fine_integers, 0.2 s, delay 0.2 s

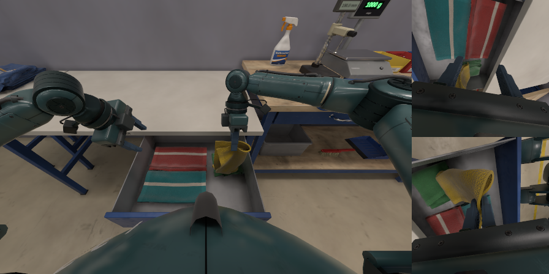R 418 -96 894, -37 -1 -93, -93 0 37, 7. L 409 209 945, 35 -24 -90, 93 -1 37, 64. Base. Head 0 46. Camera 110 0 1256, 70 0 -72, 0 -100 0
41803,-9571,89374,20134,-20016,-3729,678,40879,20858,94530,19720,18552,1280,6352,0,0,0,7,7985

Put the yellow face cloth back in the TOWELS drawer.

39326,-9645,87931,19993,-19876,-3951,616,40907,20874,94493,19723,18553,1277,6352,-3,-18,0,-9,7985
